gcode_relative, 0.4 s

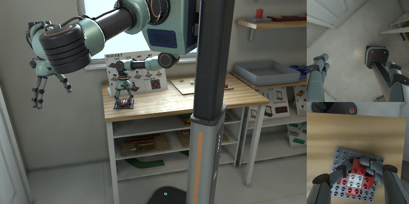R 482 -199 29, -9 18 -98, 71 70 6, 23, tips 0 -21 144, 12 12 144, -12 25 147. L 369 396 335, 0 0 -100, 0 -100 0, 126, tips 0 75 145, 12 -74 147, -12 -74 147. Base. Camera -362 973 717, 43 -79 -43, -88 -47 -1

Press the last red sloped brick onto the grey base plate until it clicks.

T1 G91 G1 X-0.8 Y-0.3 Z4.1 A0.0 B0.0 C0.0 S44.7
T1 M100 (thumb) 0.0 -8.9 1.2
T1 M100 (index) 0.0 15.2 2.1
T1 M100 (middle) 0.0 5.9 -0.1
T2 G91 G1 X-0.6 Y0.0 Z0.1
